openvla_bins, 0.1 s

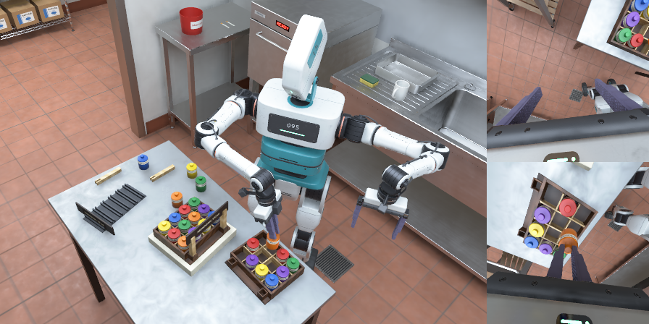R 113 261 1535, 19 78 60, 46 -61 64, 17. L 452 233 1456, -4 72 69, -94 -26 22, 128. Base. Camera 1406, 4 -72 -69

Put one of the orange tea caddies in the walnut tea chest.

128 138 119 128 133 133 1 128 128 128 128 128 128 255 128 128 128
